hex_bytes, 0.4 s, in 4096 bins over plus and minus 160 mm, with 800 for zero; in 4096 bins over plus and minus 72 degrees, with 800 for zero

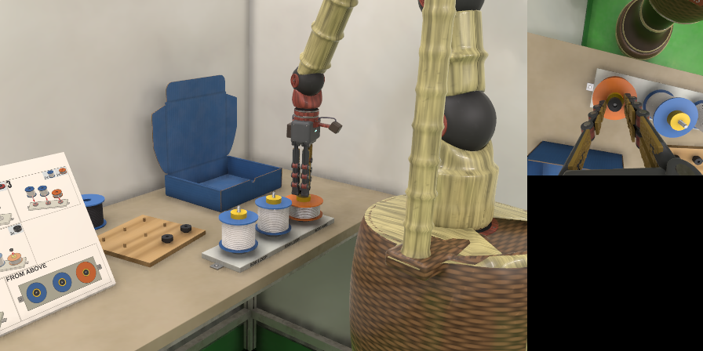R 112 485 1449, 0 100 -1, -39 -1 -92, 37. Base. Camera 596, 0 30 95, 100 -1 0

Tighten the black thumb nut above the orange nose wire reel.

8028098047F88092AEB86800800800
